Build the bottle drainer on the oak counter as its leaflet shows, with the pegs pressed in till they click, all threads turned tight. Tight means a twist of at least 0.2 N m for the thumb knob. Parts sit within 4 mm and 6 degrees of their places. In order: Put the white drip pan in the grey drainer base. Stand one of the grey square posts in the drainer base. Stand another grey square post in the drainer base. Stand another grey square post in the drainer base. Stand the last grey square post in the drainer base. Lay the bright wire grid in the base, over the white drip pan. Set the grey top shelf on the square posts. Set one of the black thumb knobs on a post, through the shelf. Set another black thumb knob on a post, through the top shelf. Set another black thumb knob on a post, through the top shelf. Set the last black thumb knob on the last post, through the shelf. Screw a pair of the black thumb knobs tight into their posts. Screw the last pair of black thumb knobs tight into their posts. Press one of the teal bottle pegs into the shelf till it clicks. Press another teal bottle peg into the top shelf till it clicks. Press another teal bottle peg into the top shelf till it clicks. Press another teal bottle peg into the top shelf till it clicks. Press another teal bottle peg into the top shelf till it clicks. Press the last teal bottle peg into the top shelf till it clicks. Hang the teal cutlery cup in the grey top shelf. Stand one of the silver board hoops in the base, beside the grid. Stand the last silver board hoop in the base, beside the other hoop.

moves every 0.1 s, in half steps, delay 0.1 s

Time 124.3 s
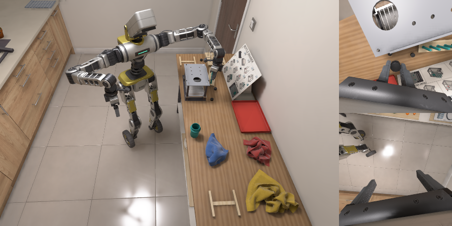C549 R429742464500600500537500407110e369709498 L591761560500600500549500587026e570703629

L467500462e498492470
L484502482
hold
hold
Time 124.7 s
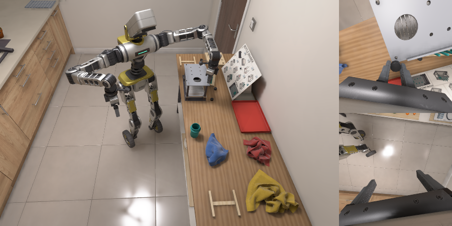C549 R429742464500600500537500407110e369709498 L583760552500600501548500588026e570701622

L500500500
L499502501
L494506503
L493508504
L493508504
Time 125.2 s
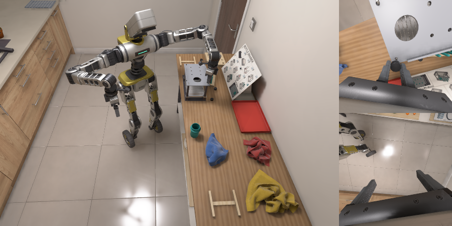C549 R429743464500600500537500407110e369709498 L583761552500600500548500588026e570702623

L494506503
L494506503
L494508503
L496510504
